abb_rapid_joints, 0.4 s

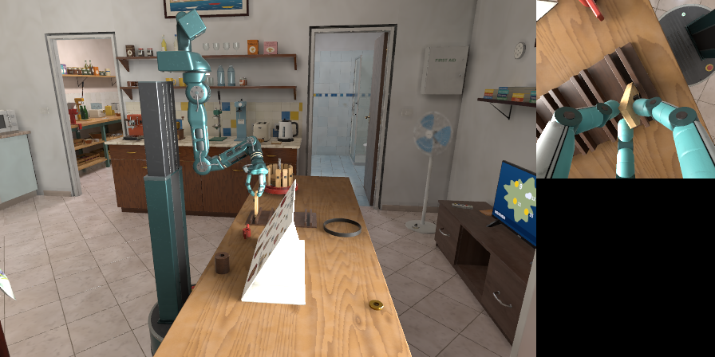R joints -9 -6 125 -48 -100 -127, 355 -63 130, -1 -17 -98, -46 87 -15, 17, tips 0 -16 152, 16 9 153, -13 8 153. Torso joints 798. Base. Camera 530 -1554 635, -8 96 -28, 100 8 0
MoveAbsJ [-9.1,-5.6,124.8,-47.9,-99.5,-127.2], vmax, fine, tool0;
g_MoveTo 16.5;
Set_thumb [0.0,-15.9,152.3];
Set_index [16.0,9.3,153.0];
Set_middle [-13.3,7.7,153.0];
Set_torso [797.8];
Set_base [0.0,0.0,0.0];

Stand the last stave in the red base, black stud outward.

MoveAbsJ [-9.4,-3.8,128.6,-48.9,-103.5,-131.2], vmax, fine, tool0;
g_MoveTo 26.8;
Set_thumb [0.0,14.1,130.9];
Set_index [-23.4,-14.0,117.0];
Set_middle [24.2,-13.9,117.9];
